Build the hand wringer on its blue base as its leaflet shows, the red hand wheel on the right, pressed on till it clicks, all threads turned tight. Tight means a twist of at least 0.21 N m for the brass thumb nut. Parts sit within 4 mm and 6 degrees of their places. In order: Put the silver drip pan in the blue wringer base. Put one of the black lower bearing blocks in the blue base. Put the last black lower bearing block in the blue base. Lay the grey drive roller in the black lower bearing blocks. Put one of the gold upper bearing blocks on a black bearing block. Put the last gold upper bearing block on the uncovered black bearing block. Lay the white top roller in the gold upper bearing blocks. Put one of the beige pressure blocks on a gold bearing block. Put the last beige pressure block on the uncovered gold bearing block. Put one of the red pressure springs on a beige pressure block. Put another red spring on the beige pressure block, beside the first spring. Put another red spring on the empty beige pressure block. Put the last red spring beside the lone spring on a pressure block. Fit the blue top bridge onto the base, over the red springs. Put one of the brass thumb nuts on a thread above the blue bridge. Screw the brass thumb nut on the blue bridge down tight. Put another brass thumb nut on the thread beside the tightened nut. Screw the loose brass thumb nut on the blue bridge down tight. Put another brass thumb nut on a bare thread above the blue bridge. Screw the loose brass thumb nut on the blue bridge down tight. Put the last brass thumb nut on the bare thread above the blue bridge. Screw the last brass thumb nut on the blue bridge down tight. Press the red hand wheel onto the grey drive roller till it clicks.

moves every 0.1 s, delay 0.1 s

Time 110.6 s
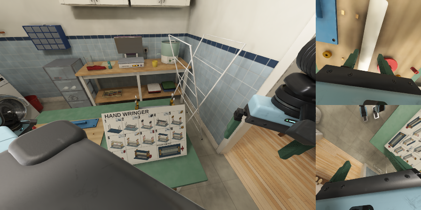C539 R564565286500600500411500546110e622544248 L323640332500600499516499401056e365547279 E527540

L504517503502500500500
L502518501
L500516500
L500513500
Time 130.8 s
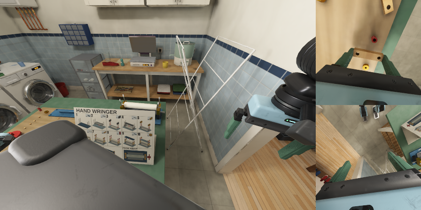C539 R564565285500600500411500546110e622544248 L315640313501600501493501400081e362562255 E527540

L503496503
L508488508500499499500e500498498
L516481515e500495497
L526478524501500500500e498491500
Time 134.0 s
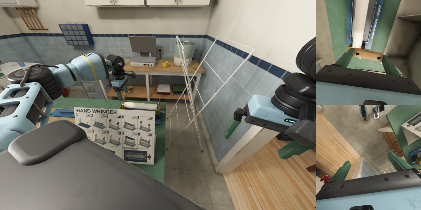C539 R564565286500600500411500546110e622544248 L454600391501600501486501401081e408543328 E527540

L554506507500499500500
L555505507
L555505506
L554505506501500500500
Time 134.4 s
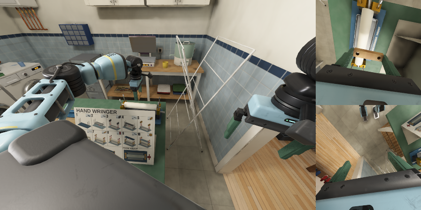C539 R564565286500600500411500546110e622544248 L475602394501600500487500401081e422544333 E527540

L553505506
L550505506501499501500
L541504505
L529502504500500500500
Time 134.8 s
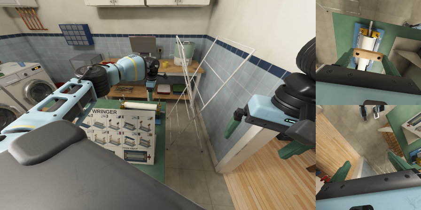C539 R564565286500600500411500546110e622544248 L497604396500600500488500401081e444546336 E527540

L516501502
hold
L501500500
hold
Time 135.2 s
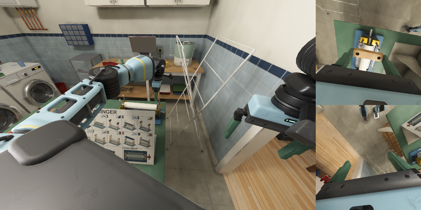C539 R564565286500600500411500546110e622544248 L503605397501600500488500401081e454547336 E527540

hold
hold
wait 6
L504503499
L507505498
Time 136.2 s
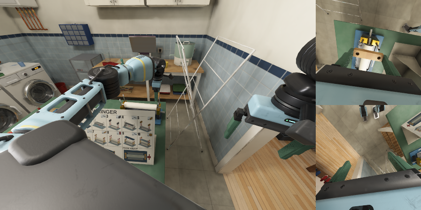C539 R564565286500600500411500546110e622544248 L503605397501600500488500401081e454547336 E527540

L508505498500501500500
L506504499
L504506499
L501508499
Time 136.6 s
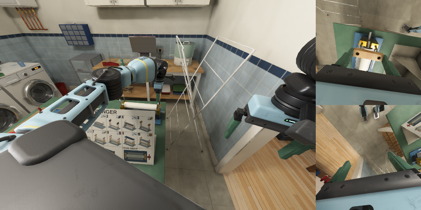C539 R564565286500600500411500546110e622544248 L506607396501600500487500401081e456548336 E527540

L500509500
L500509500
L500508500
L500508500
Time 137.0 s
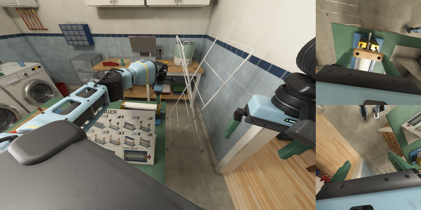C539 R564565286500600500411500546110e622544248 L506611396501600500487500401081e457550336 E527540

L500508500
L500508500
hold
hold
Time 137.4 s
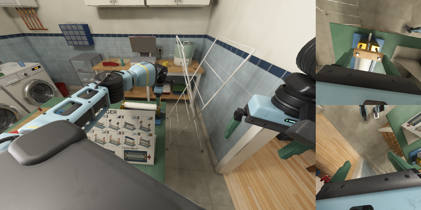C539 R564565286500600500411500546110e622544248 L506614396501600500487500401081e457551335 E527540

hold
L500508500
L500517500
L501523500
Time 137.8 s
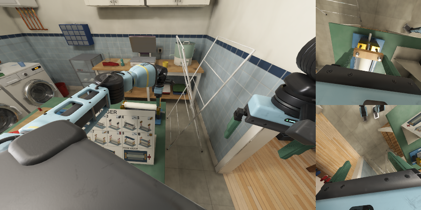C539 R564565286500600500411500546110e622544248 L506617396501600500487500401081e457552336 E527540

L501522500
L501517500
L501511500501500500500
L501505500
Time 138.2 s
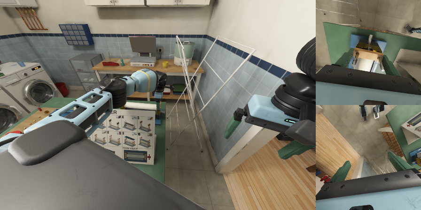C539 R564565286500600500411500546110e623544248 L506625396501600500487500401081e459557335 E527540

L501502500500500500513
hold
hold
hold
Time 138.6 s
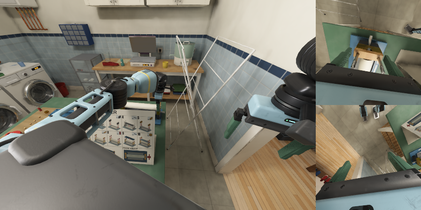C539 R564565286500600500411500546110e622544248 L506626396501600500487500401094e460558335 E527540

hold
L499500500
hold
hold
hold
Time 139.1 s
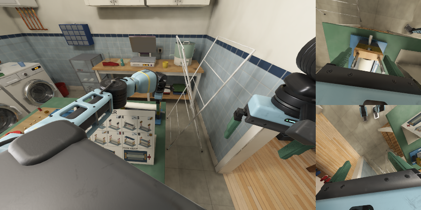C539 R564565286500600500411500546110e622544248 L506626396501600500487500401094e459558335 E527540

L500489500500504500500
L500475500500508500500
L499460499500513500500
L496453496499516500500
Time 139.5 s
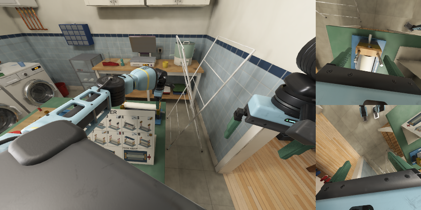C539 R564565286500600500411500546110e622544248 L506619395501600500479501402094e458555335 E527540

L489450490499518500500
L481454482499518501500e460470501
L472463473499516501500
L467471467499515500500
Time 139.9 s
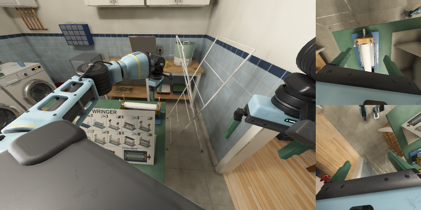C539 R564565286500600500411500546110e622544248 L500598390501600500454501411094e446543336 E527540

L464475464499514500500
L463476463499513500500
L463477463499513500500
L463478463498513500500
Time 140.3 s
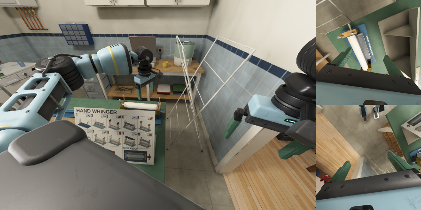C539 R564565285500600500411500546110e622544248 L485587375501600501437501422094e422537333 E527540

L462480463498513500500
L460483464498513500500
L457486465499512500500
L455490466499511500500
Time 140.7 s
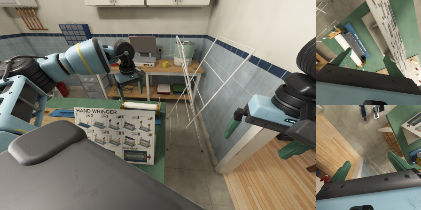C539 R564565285500600500411500546110e622544248 L465578358501600501422501438094e398537321 E527540

L454494467499511500500
L453499469499510501500
L452502471499509500500
L450505472498508500500
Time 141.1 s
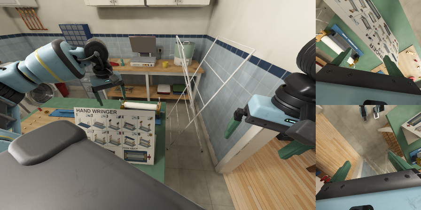C539 R564565285500600500411500546110e622544248 L448576346500600501414501449094e385541311 E527540

L450509473499508500500
L451512475499507500500
L450514477499506500500e475522452
L450515478499506501500
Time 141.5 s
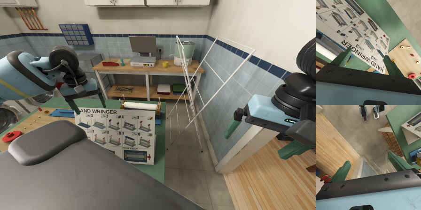C539 R564565286500600500411500546110e622544248 L426580335501600501409501459094e370548291 E527540

L451518479500506500500e484516448
L451520479499505500500e487504446
L451520480500504500500e490492444
L451521481500504501500e494485447
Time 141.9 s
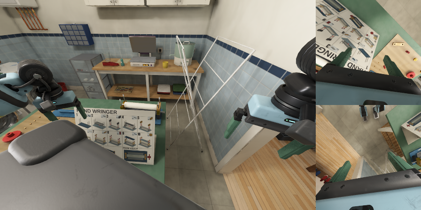C539 R564565286500600500411500546110e622544248 L405588327501600500406501467094e363555268 E527540

L450520482500504501500e498489452
L451522482500504500500e501498458
L452524483500504500500e502503462
L454527483e503504468
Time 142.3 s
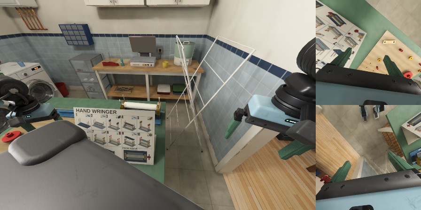C539 R564564285500600500411500546110e622544248 L384598319500600500404500472094e361551247 E527540

L456531483e504505474
L459535485500499500500e505507479
L464540487500497500500e504508485
L470545488500495501500e503510491
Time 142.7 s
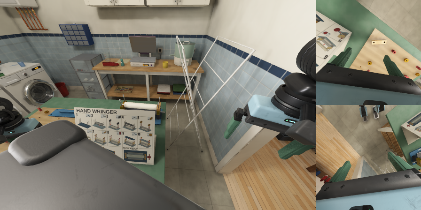C539 R564565285500600500411500546110e622544248 L365612312500600500404500473094e363553235 E527540

L476548490500492501500e502512495
L481551492500490500500e501514501
L487551495500489500500e499508506
L492547497500489501500e498503511
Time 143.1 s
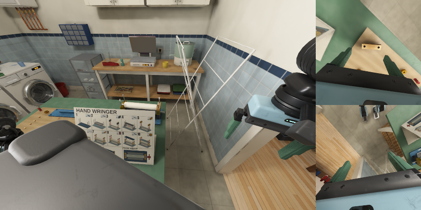C539 R564565286500600500411500546110e622544248 L355633309501600500408501461094e364558234 E527540

L496536498500491501500e499503510
L498523499501494500500
L500511500501497500500
hold
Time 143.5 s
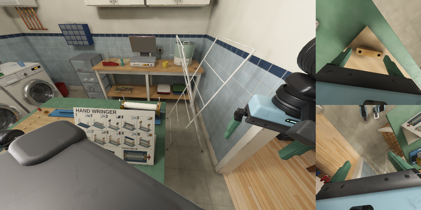C539 R564564285500600500411500546110e622544248 L353647308500600500413500450094e363560237 E527540

hold
hold
hold
L498505500500499500500
L497509499
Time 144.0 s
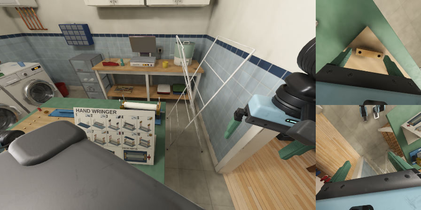C539 R564564285500600500411500546110e622544248 L353647308500600500413500450094e363560237 E527540

L498510499
L499508500
L500505500
hold
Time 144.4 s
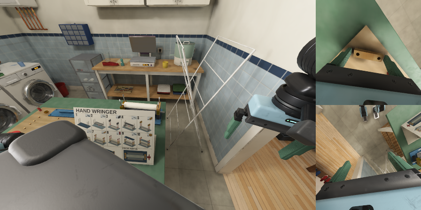C539 R564564285500600500411500546110e622544248 L353651308500600500414500449094e363562239 E527540

hold
L500500500500499500476
hold
hold
hold
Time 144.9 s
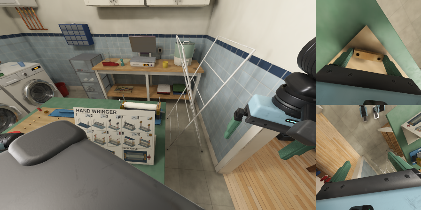C539 R564564285500600500411500546110e622544248 L353651307500600500414500449081e363562239 E527540

L500499500
L500493501
L500486500e500497496
L500480500e500495494
